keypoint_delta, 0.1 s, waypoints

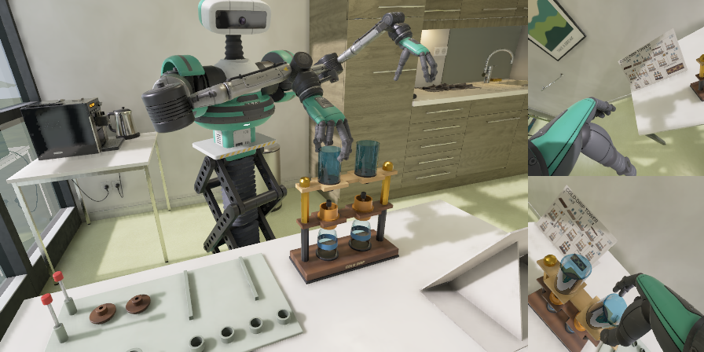R 153 229 698, -1 100 -1, 54 0 -84, 70, tips 14 4 124, 24 89 126, 6 89 126, -10 40 63, -22 40 57. L 520 104 1096, 0 100 0, -61 0 79, 96, tips 15 12 123, 21 -106 124, 4 -106 125, -13 -107 122, -28 -104 102. Base. Camera 1309, -2 38 92, 100 5 0

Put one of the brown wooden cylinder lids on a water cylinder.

R497478498497501504502500496t500500500i500500500m501500500r500500502l500500501 L499500500500500498501499500 B500500500
